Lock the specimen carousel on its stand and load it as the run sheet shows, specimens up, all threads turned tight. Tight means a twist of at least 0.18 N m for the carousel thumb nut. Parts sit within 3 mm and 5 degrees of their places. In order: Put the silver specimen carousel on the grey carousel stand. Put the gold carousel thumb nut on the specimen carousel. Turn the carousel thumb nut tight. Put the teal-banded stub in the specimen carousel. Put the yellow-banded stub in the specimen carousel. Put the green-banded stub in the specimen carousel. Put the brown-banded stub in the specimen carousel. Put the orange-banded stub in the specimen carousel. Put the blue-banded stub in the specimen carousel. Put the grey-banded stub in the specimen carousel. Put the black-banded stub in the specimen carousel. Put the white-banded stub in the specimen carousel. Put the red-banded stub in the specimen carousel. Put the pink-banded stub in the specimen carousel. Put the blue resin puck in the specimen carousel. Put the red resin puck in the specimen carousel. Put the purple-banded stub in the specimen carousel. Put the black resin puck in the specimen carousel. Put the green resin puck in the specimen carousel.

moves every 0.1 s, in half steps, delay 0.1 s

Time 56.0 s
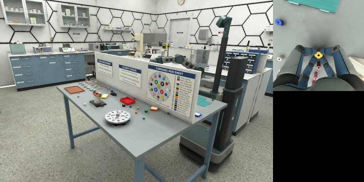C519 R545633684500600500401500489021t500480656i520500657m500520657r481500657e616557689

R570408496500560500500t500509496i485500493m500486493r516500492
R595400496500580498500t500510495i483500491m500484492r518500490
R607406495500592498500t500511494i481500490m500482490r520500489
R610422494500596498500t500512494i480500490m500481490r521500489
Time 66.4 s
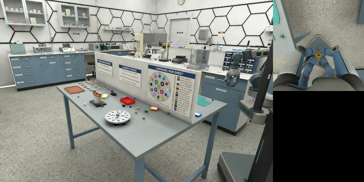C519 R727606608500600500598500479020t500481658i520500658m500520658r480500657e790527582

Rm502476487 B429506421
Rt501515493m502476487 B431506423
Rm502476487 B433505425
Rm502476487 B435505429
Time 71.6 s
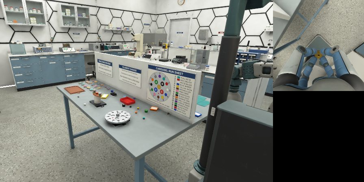C519 R628606451500600500560500420020t500481658i520500658m500520658r480500657e656527386

Rt501515493m504476487
Rt501515493i477500487m504476486
Rt501515493m504476486
Rt501515493m504476486
Rt501515493m504476487
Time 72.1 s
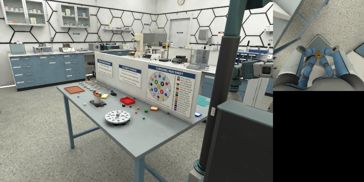C519 R628606451500600500560500420020t500481658i519500658m500520658r480500657e656527386

Rt501515493m504476487 B497500497
Rt501515493m504476487 B492500491
Rt501515493m504476487 B486500483
Rt501515493m504476487 B480501475
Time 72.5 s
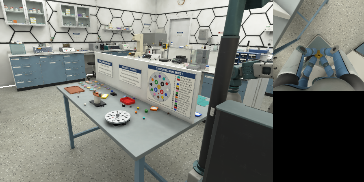C519 R627606449500600500559500419020t500481658i519500658m500520658r480500657e655527384

Rt501515493i477499487m504476487r519499490 B474501468
Rt501515493i477499487m504476487r519499490 B468501463
Rt501515493i477499487m504476487r519499490 B463501459
Rt501515493i477499487m504476487r519499490 B459502452
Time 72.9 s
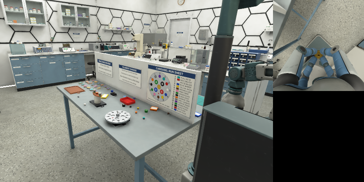C519 R626606440500600500551500414020t500481658i519500658m500520658r480500657e648527374

R502500500t501515493i477499487m504476487r519499490 B454503446
Rt501515493i477499487m504476487r519499490 B449503442
Rt501515493i477499487m504476487r519499490 B445503440
Rt501515493i477499487m504476487r519499490 B442504435
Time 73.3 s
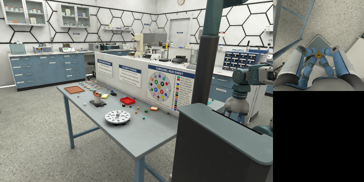C519 R622607425500600500536500407020t500481658i519500658m500520658r480500657e633527357

Rt501515493i477499487m504476487r519499490 B438504430
R500498498t501515493i477499487m504476487r519499490 B435505428
Rt501515493i477499487m504476487r519499490 B433505426
Rt501515493i477499487m504476487r519499490 B431505424
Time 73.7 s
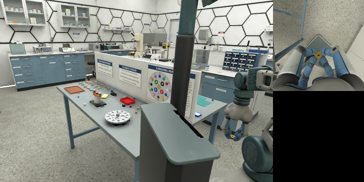C519 R612606406500600500515500401020t500481658i519500658m500520658r480500657e609527337

Rt501515493i477499487m504476487r519499490 B429506423
Rt501515493i477499487m504476487r519499490 B428506420
R500500500t501515493i477499487m504476487r519499490 B428506421
Rt501515493i477499487m504476487r519499490 B428506422
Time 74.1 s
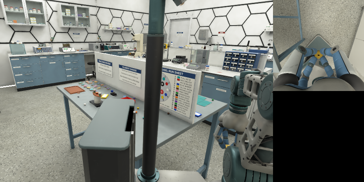C519 R596606388500600500490500400020t500481658i519500658m500520658r480500657e577527322

Rt501515493i477499487m504476487r519499490 B428506421
Rt501515493i477499487m504476487r519499490 B428506422
Rt501515493i477499487m504476487r519499490 B430506424
Rt501515493i477499487m504476487r519499490 B432506426
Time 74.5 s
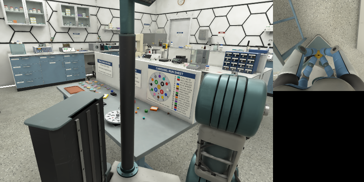C519 R576606374500600500466500406020t500481658i519500658m500520658r480500657e541527315

Rt501515493i477499487m504476487r519499490 B434505428
Rt501515493i477499487m504476487r519499490 B436505432
Rt501515493i477499487m504476487r519499490 B440505434
Rt501515493i477499487m504476487r519499490 B444504438
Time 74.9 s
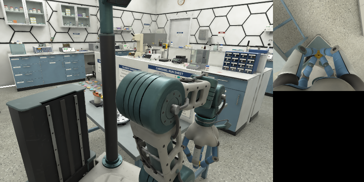C519 R558606367500600500448500415020t500481658i519500658m500520658r480500657e508527317

Rt501515493i477499487m504476487r519499490 B447504444
R500500502t501515493i477499487m504476487r519499490 B451503449
Rt501515493i477499487m504476487r519499490 B456503454
Rt501515493i477499487m504476487r519499490 B461502460
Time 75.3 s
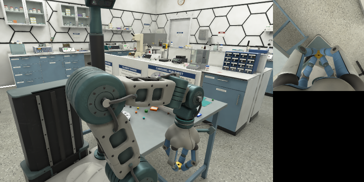C519 R538606364500600500431500427020t500481658i519500658m500520658r480500657e481527324

Rt501515493i477499487m504476487r519499490 B466502466
Rt501515493i477499487m504476487r519499490 B471502473
Rt501515493i477499487m504476487r519499490 B477501479
Rt501515493i477499487m504476487r519499490 B482501487
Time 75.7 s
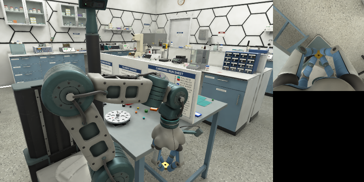C519 R527606363500600500423500436020t500481658i519500658m500520658r480500657e465527331

R502500502t501515493i477499487m504476487r519499490 B488501491
Rt501515493i477499487m504476487r519499490 B494501496
Rt501515493i477499487m504476487r519499490 B495501499
Rt501515493i477499487m504476487r519499490 B486501499
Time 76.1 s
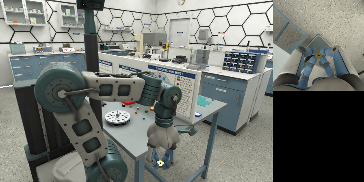C519 R524606365500600500422500438020t500481658i519500658m500520658r480500657e460527335

Rt501515493i477499487m504476487r519499490 B471501499
Rt501515493i477499487m504476487r519499490 B457500505
Rt501515493i477499487m504476487r518499490 B448500510
Rt501515493i477499487m504476487r518499490 B445499510
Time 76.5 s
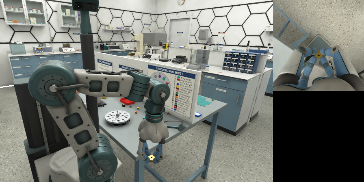C519 R515606375500600500421500439020t500481658i519500658m500520658r480500657e452527344

Rt501515493i477499487m504476487r518499491 B447499509
Rt501515493i477499487m504476487r518499491 B454499508
Rt501515493i477499487m504476487r518499491 B466499506
Rt501515493i477499487m504476487r518499491 B481499506
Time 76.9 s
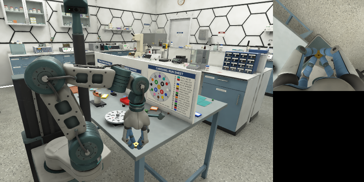C519 R501606392500600500421500438020t500481658i519500658m500520658r480500657e438527361

Rt501515493i476499487m504476487r518499491
Rt501515493i476499487m504476487r518499491
Rt501515493i477499487m504476487r518499491
Rt501515493i477499487m504476487r518499491
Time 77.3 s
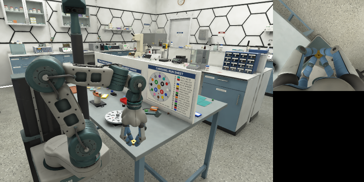C519 R500607395500600500422500437020t500481658i519500658m500520658r480500657e435527365

Rt501515493i477499487m504476487r518499491
Rt501515493i477499487m504476487r518499491
Rt501515493i477499487m504477487r518499491
Rt501515493i477499487m504477487r518499491
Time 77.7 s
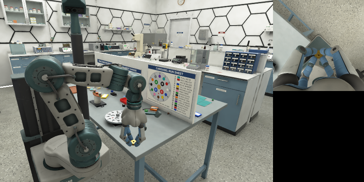C519 R499606395500600500422500438020t500481658i519500658m500520658r480500657e435527365

Rt501515493i477499487m504477487r518498491
Rt501515493i477499487m504476487r518498491
Rt501515493i477499487m504476487r518498491 B500500500
R498500502500494500500t501515493i477499487m504477487r518498491
R497500507500486500500t501515493i477498487m504477487r518498491
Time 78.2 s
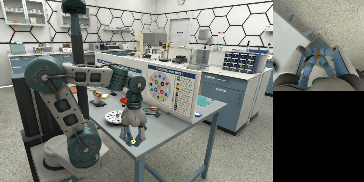C519 R499606395500600500422500437020t500481658i519500658m500520658r480500657e435527365

R493500519500466500500t501515493i477498487m504477487r518498491
R491498534500442500500t501515493i477498487m504477487r518498491
R487498545500422500500t501515493i477498487m504477487r518498491
R486500549500412500500t501515493i477498487m504477487r518498491
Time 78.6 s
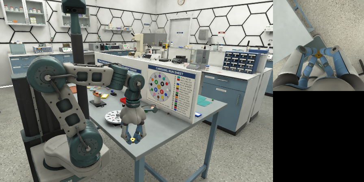C519 R498606400500600500445500416020t500481658i519500658m500520658r480500657e436527365

R484500551500406500500t501515493i477498487m504477487r518498491
R484500553502404500500t501515493i477498487m504477487r518498491
R484500553502404500500t501515493i477498487m504477487r518498491
R484500551500406500500t501515493i477498487m504477487r518498491
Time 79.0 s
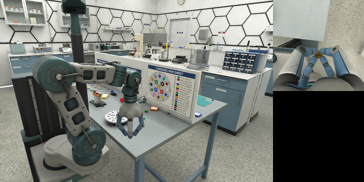C519 R495606411500600500512500401020t500481658i519500658m500520658r480500657e441527364

R484500553500406500500t501515493i477498487m504477487r518498491
R484500553500404502500t501515493i477498487m504477487r518498491
R483500554500404502500t501515493i477498487m504477487r518498491
R484498551500404500500t501515493i477498487m504477487r518498491
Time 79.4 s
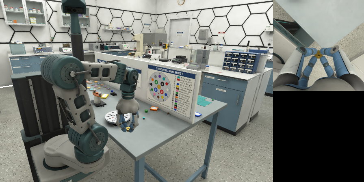C519 R492607423500600500573500432020t500481658i519500658m500520658r480500657e447526367

R484498553502404500500t501515493i477498487m504477487r518498491
R484500553502406500500t501515493i477498487m504477487r518498491
R484500551500406500500t501515493i477498487m504477487r518498491
R484500551500404500500t501515493i477498487m504477487r518498491
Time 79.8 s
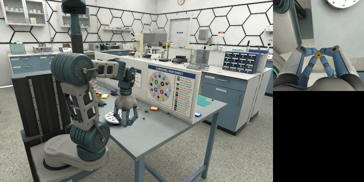C519 R488606434500600500600500495020t500481658i519500658m500520658r480500657e452525372

R484500553500404500500t501515493i477498487m504477487r518498491
R484500553500406500500t501515493i477498487m504477487r518498491
R484498553502406500500t501515493i477498487m504477487r518498491
R484500551502404500500t501515493i477498487m504477487r518498491
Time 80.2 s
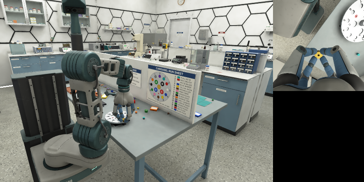C519 R485607445500600500579500561020t500481658i519500658m500520658r480500657e457524380

R484500551500404500500t501515493i477498487m505477487r518498491
R484500553500404500500t501515493i477498487m505477487r518498491
R484500553500404500500t501515493i477498487m505477487r518498491
R484500551502404500500t501515493i477498487m505477487r518498491
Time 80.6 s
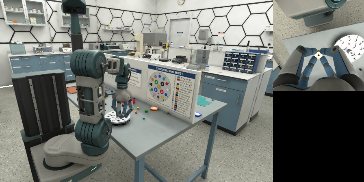C519 R482607457500600500521500598020t500481658i519500658m500520658r480500657e460524389

R483498554502406498500t501515493i477498487m505477487r518498491
R483498554500406498500t501515493i477498487m505477487r518498491
R483500554500404500500t501515493i477498487m505477487r518498491
R484500551500404500500t501515493i477498487m505477487r518498491
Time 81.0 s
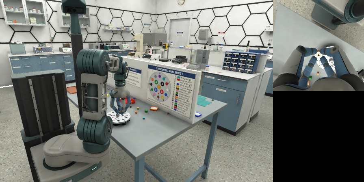C519 R478606468500600500453500588020t500481658i519500658m500520658r480500657e462524398

R486500551502404500500t501515493i477498487m505477487r518498491
R484500551502404498500t501515493i477498487m505477487r518498491
R484500551500404498500t501515493i477498487m505477487r518498491
R484500551500404498500t501515493i477498487m505477487r518498491
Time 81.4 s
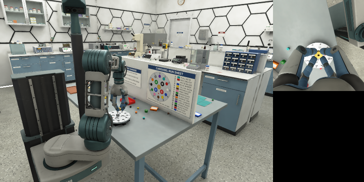C519 R476606478500600500410500544020t500481658i519500658m500520658r480500657e463525408

R484508553500404500500t501515493i477498487m505477487r518498491
R484518553502406500500t501515493i477498487m505477487r518498491
R485536547502414500500t501515493i477498487m505477487r518498491
R486550539502426500500t501515493i477498487m505477487r518498491
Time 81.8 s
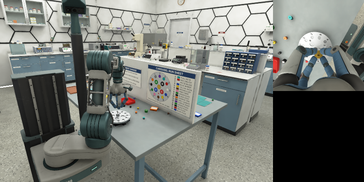C519 R472609490500600500405501468020t500481658i519500658m500520658r480500657e463527419

R490542526500450500500t501515493i477498487m505477487r518498491
R494522515500472498500t501515493i477498487m505477487r518498491
R499506506t501515493i477498487m505477487r518498491
R500500500502498500500t501515493i477498487m505477487r518498491
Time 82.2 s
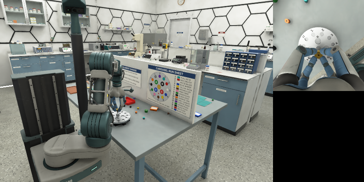C519 R471617495501600500420501439020t500481658i519500658m500520658r480500657e463529427

Rt501515493i477498487m505477487r518498491
Rt501515493i477498487m505477487r518498491
R500500500t501515493i477498487m505477487r518498491
Rt501515493i477498487m505477487r518498491
Rt501515493i477498487m505477487r518498491
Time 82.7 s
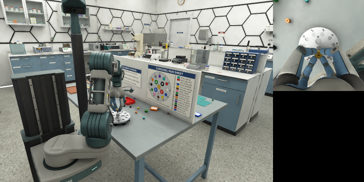C519 R471617495501600501420501440020t500481658i519500658m500520658r480500657e463529427

Rt501515493i477498487m505477487r518498491
R498500500500498500500t501515493i477498487m505477487r518498491
R498502500t501515493i477498487m505477487r518498491
R498504498t501515493i477498487m505477487r518498491
R500506498t501515493i477498487m505477487r518498491
R500508498t501515493i477498487m505477487r518498491
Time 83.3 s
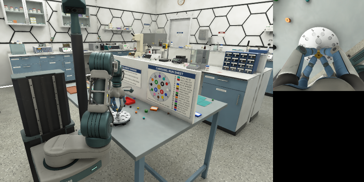C519 R470617496501600501421501439020t500481658i519500658m500520658r480500657e463529427

R500510500t501515493i477498487m505477487r518498491
R500510500t501515493i477498487m505477487r518498491
R498512500t501515493i477498487m505477487r518498491
R498510500t501515493i477498487m505477487r518498491
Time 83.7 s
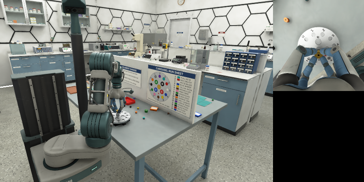C519 R470619495501600501421501439020t500481658i519500658m500520658r480500657e463530427

R498508500t501515493i477498487m505477488r518498491
R498498500t501515493i477498487m505477488r518498491
Rt501515493i477498487m505477488r517498491
Rt501515492i477498487m505477487r518498491
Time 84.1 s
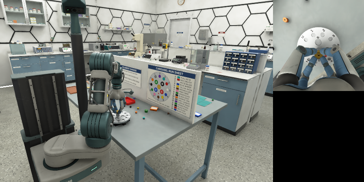C519 R471620495501600501421501439020t500481658i519500658m500520658r480500657e463530428

Rt501515492i477498487m505477487r518498491
Rt501515492i477498487m505477487r518498491
Rt501515493i477498487m505477487r518498491
R498500500500520500500t501513494i479498489m505480489r515498493
R498500500500562500500t501512495i481498490m505482491r513498494
R498500500500596500500t501511495i482498491m505483492r511498495
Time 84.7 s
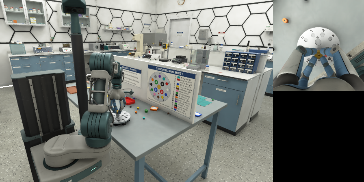C519 R471620495501600501418501443020t500481658i519500658m500520658r480500657e463530428

R498500500502610502500t501511495i483498491m505484492r511498495
R498500500502612502500t501511496i484498492m505485493r510498496
R498500500500610502500t501510496i484498492m504485493r510498496
R498500500500610500500t501510495i485498492m504486493r510498495
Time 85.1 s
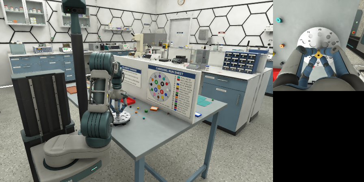C519 R471620495501600501400501504021t500481658i520500658m500520658r480500658e463530427

R498500500500610500500t501510495i485498492m504486493r510498495
R498500500500610502500t501510496i485498493m504486494r510498496
R498498502500610502500t501510496i485498493m504486494r510498496
R498498500502610502500t501510496i486498493m504486494r510498496
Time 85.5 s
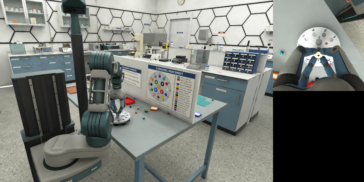C519 R470620495501600500441500581021t500480658i519500657m500520658r479500658e463529428

R498500500502610500500i486498493m504486493r510498495
R498500500500610500500i486498493m504486493r510498495
R500500502500610502500i485498493m504486493r510498495
R500500500502610502500t501510496i486498494m504486494r510498496
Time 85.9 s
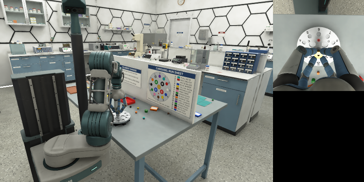C519 R470620495501600500518499598021t500481658i519500657m500521658r479500658e463529428

R500498500502610502500t501510496i486498494m504486494r510498496
R500498500500610502500t501509496i486498493m504486493r510498496
R500500500500610500500t501509496i485498493m504486493r510498496
R500500500500610500500t501509496i485498493m504486493r510498496
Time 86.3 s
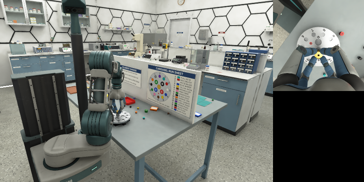C519 R470620495500600501583499555021t500481658i520500658m500521658r479500658e463528428

R500500500502610500500t501509496i486498493m504486494r510498496
R500500500502608502500t501509496i486498493m504486494r510498496
R500498500500608502500t501509496i486498493m504486494r510498496
R500500500500610500500t501509496i486498493m504486493r510498496
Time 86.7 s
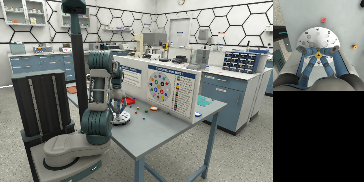C519 R470620495501600501598500478021t500481658i520500658m500521658r479500658e462528428

R500500500500610500500t501509496i486498493m504486493r510498496
R500498498502610500500t501509496i486498493m504486493r510498495
R500498498502610500500t501509496i486498493m504486493r509498495
R498500498500590500500t501509496i486498493m504486494r509498496
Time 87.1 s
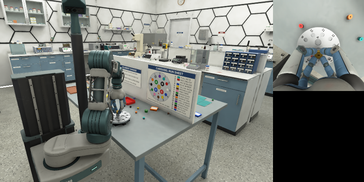C519 R470620496501600501552500415021t500481658i520500658m500521658r480500658e462528429

R498500500500548500500t501510496i486498493m504486494r509498496
Rt501510496i485498493m504486494r509498496
R498498498t501509496i486498493m504486493r509498496
Rt501509496i486498493m504486493r509498496
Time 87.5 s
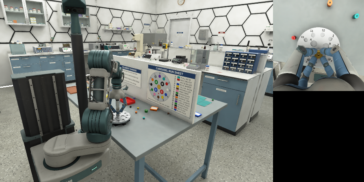C519 R471620496501600501513501401021t500481658i520500658m500521658r480500657e462527429

R500500498500500502500t500505498i492499497m502492497r505499498
Rt500501500i499500500m500499500r501500500
Rt500498500i502500500m500502500r498500500
Rt500496500i504500500m500504500r496500500
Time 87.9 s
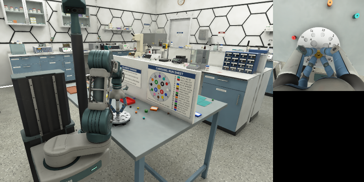C519 R470620495500600501513501401022t500480659i521500658m500521659r479500658e462527429

Rt500493499i506500499m500507499r493500499
Rt500494499m500504499r496500500
Rt500497499i502500499
Rt500500499
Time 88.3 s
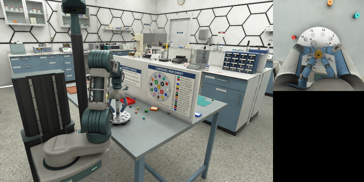C519 R470620495500600501513501401035t500473658i527500658m500527658r473500657e462527429

Rt500501500m500499500
Rr501500500
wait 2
R498498500498450498500
R500500500498402498500
R500500500498380500500
R500502500498378500500
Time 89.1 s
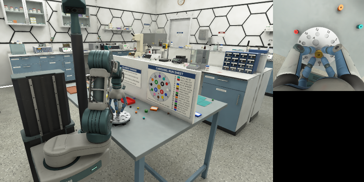C519 R470620495501600500546500411034t500474658i526500657m500526658r474500658e462528429

R500500500500378500500
R500500500500380500500
R500500498498380500500
R500502500498378500500
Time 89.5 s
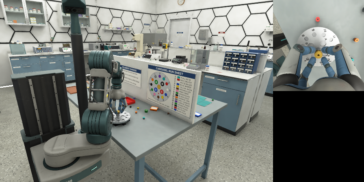C519 R471620495501600500595499469034t500474658i526500657m500526658r474500658e462528429

R500500500500378500500
R500500500500378500500
R500500500498380500500
R500502500498380500500
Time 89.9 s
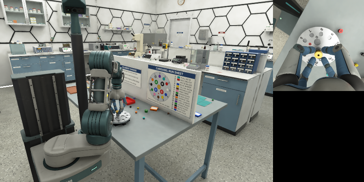C519 R471620495501600500577499564034t500474658i526500657m500526658r474500658e463529429

R500500500500378500500
R498500500500378500500
R498500500498380500500
R500500500498380500500
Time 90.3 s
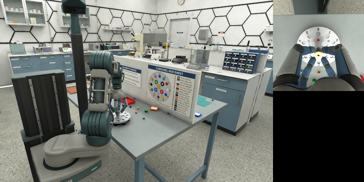C519 R470620495501600500499500600034t500474658i526500657m500526658r474500658e463529429

R500500500500378500500
R500500500500378500500
R500500500500380500500
R500500500500380500500
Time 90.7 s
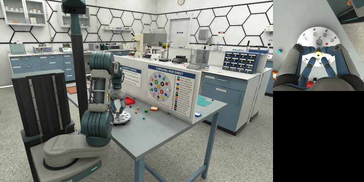C519 R470621496500600500422500563034t500474658i526500657m500526658r474500658e463529429

R500500500500378500500
R500502500500378500500
R500502498500380500500
R500500498500380500500
